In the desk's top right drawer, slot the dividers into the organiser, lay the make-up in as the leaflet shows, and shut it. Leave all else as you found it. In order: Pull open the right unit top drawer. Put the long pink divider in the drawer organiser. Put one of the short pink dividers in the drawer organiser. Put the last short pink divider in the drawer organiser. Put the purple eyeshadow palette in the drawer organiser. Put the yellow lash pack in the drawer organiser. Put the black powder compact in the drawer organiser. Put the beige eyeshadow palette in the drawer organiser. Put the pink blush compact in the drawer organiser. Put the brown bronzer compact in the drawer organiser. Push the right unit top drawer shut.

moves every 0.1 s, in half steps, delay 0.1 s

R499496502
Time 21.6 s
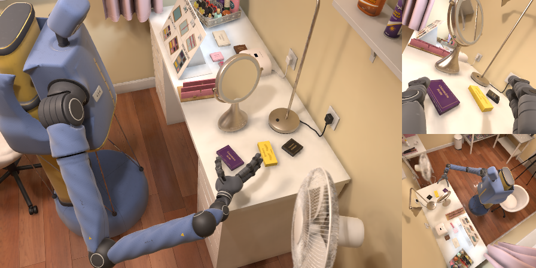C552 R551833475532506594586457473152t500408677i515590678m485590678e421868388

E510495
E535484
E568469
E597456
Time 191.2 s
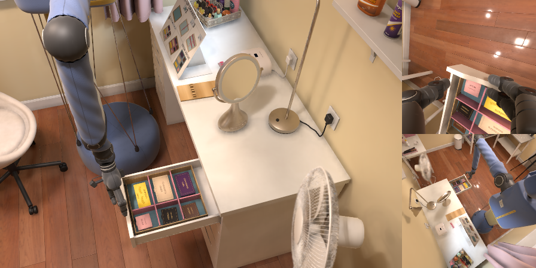C552 R431859434520591462456542579075t500450677i515548678m485548678e420667457

R443566485499498482500e533618519
R470574493497498482500e530628526
R492564499494500489500e518606523
R503546506495500495500e505572517
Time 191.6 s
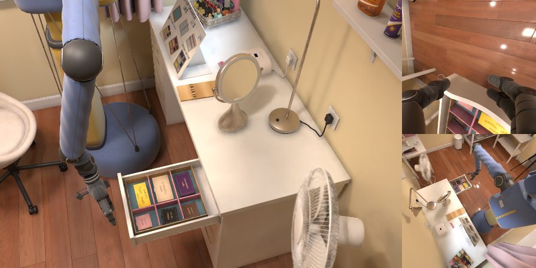C552 R420874431531587462461548579075t500450677i515548678m485548678e425687460

R509522507e502538510
R500504502498500498500e497520505
Re503512504
R500498502
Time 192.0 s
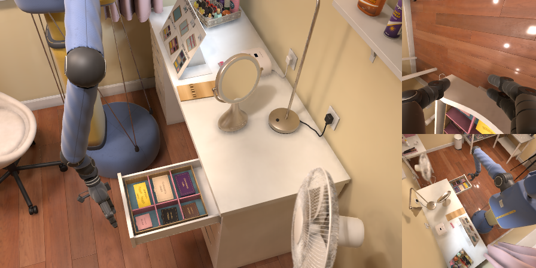C552 R421878432532586461462550578075t500450677i515548678m485548678e425696462

hold
hold
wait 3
R500496500
hold
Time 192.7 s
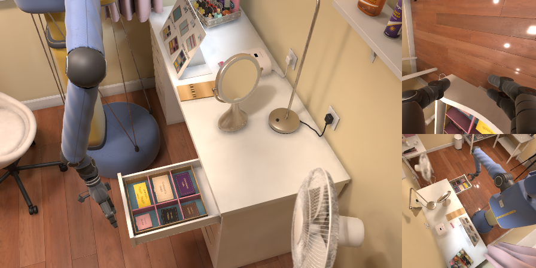C552 R421878432533586461462550578075t500450677i515548678m485548678e425696462

hold
hold
R511498506
R524498510
R528498512
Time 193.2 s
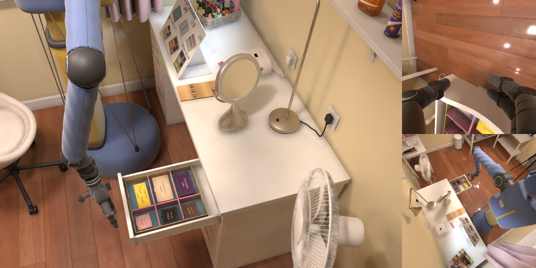C552 R423878432533586461462550578075t500450677i515548678m485548678e426696462

R530498511
R537498514502500500500
R545498515504500497500
R559500517509498492500
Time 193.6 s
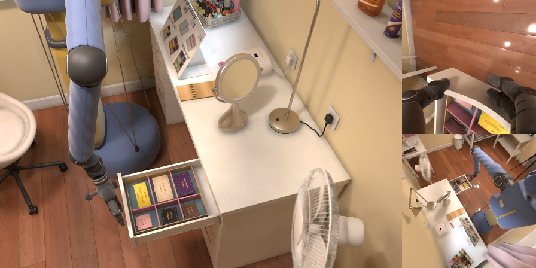C552 R430878434533586461462550578075t500450677i515548678m485548678e427694462

R583504523516496487500
R595504525518494485500
R596504527518494485500m500500501
R597504527520494485500
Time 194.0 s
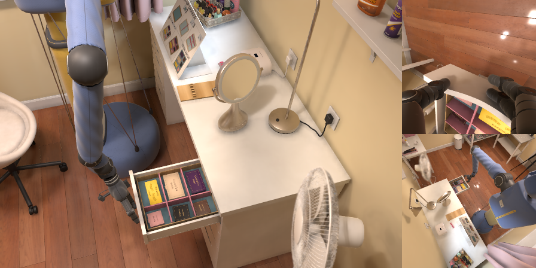C552 R445880439540587470463545581075t500450677i515548678m485548678e428694462

R596504527520494485500
R593504526520494485500e520532513
R596504527520494485500
R595504525520494485500
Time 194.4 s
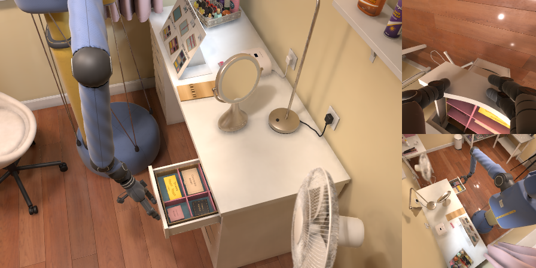C552 R466881444550585485463537585075t500450677i515548678m485547678e430697463

R593506526518494485500
R591504526518496485500
R592504528518496485500m500501500
R594504528518494485500e524560526
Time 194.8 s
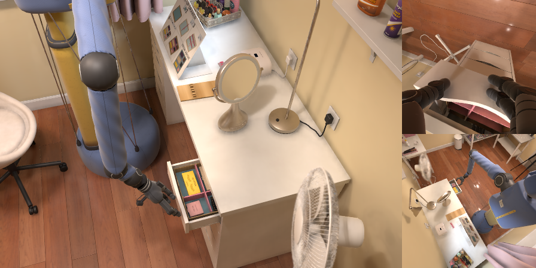C552 R487883450559581499462529588075t500450677i515548678m485548678e434704466

R589504526518496485500e525560530
R577502524513498490500e520552525
R558500519507498495500m500500499e520538521
R543496513e514526514
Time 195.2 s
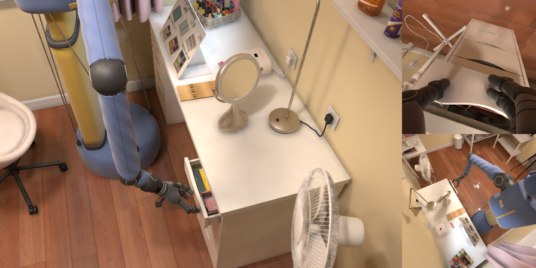C552 R506884456566574511461521590075t500450677i515548678m485548678e438713470

R532496513e512520510
R526496510500500498500
R524496510m500500501
R524496508
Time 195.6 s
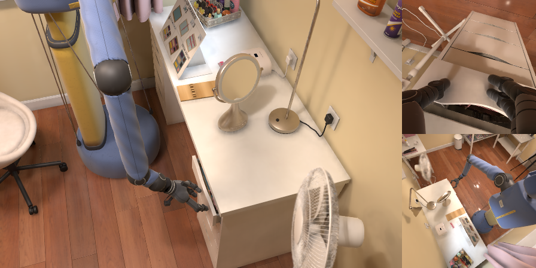C552 R514884458567573513461520590075t500450676i515548678m485548677e441714472

R526496510
R528496510
R526498508
R524498508
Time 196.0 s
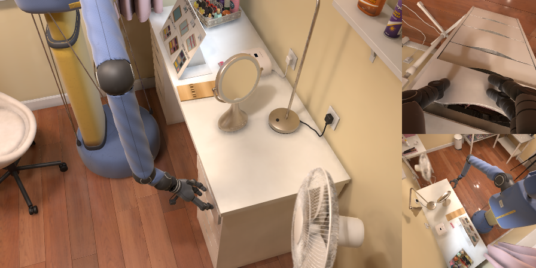C552 R520884460567573513461520590075t500450676i515548678m485548678e443715473

R519496507
R513494506
hold
Rm500499500
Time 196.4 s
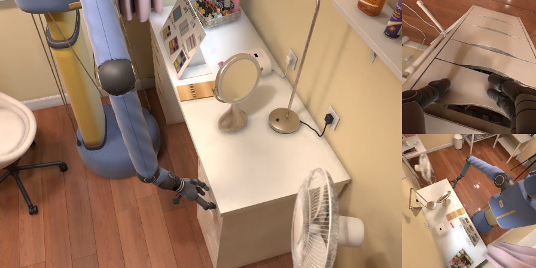C552 R523885461567573513461520590075t500451676i515548678m485549678e444715473

hold
R507494505t500495500i500504500m500503500
R492492499t500485500i500513500m500513500
R468488493t500475500i500521500m500524500
R443484485498502500500t500467498i500525500m500529499
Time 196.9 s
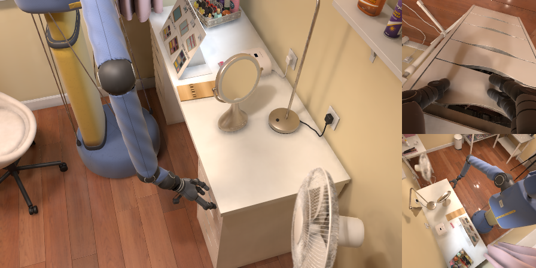C552 R522884461567573513461520590083t500447676i515552678m485552678e444714473

R428476479496502503500t500473499i500527499m500526499
R428460481493502505500t500483501i500519501m500516501e482454477
R434444482485504510500
R447428486478506516500i500507500m500505500
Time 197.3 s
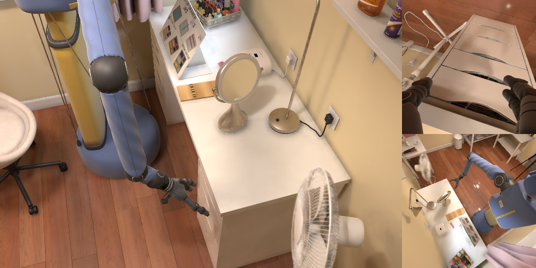C552 R509879457566575509462522590150t500412676i515584678m485585678e439706468

R454416489475508520500t500497499
R458416492475508520500t500498499
R461424494477508520500
R469438497482506517500m500501500
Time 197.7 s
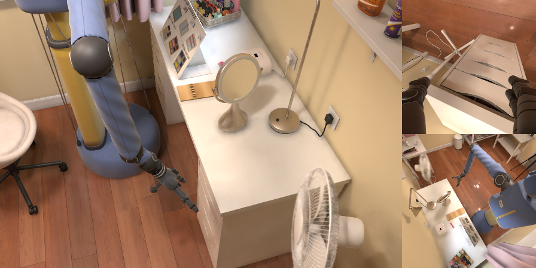C552 R498864453556582492463534587152t500408677i515591678m485590678e431683460

R480456499488504512500
R490476500
hold
hold
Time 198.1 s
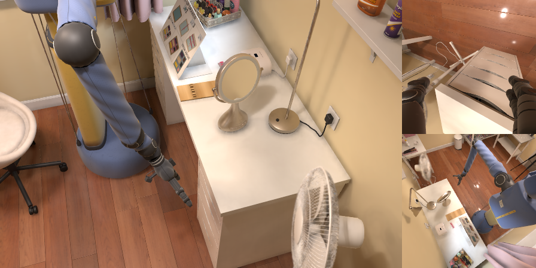C552 R493854452548586481463539584152t500408676i515591678m485591678e425672458

hold
hold
hold
hold
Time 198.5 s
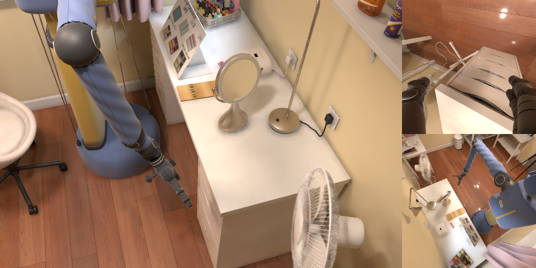C552 R494854452548586482463539584152t500408676i515591678m485591678e425672458

hold
hold
hold
hold
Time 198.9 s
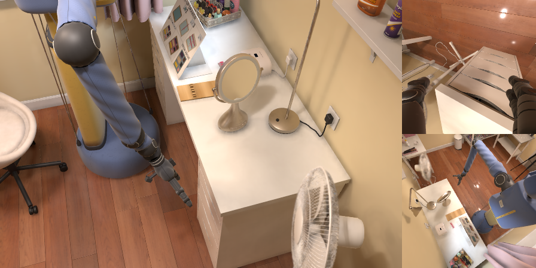C552 R493854452548586482463539584152t500408676i515591678m485591678e425672458

hold
hold
hold
hold
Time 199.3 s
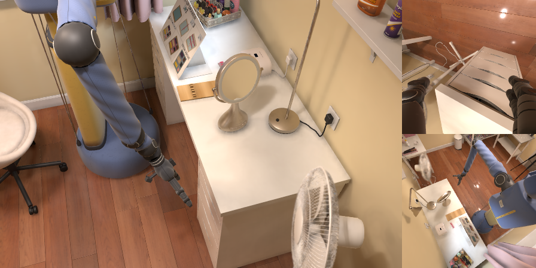C552 R493854452548586482463539584152t500408676i515591678m485591678e425672458

done
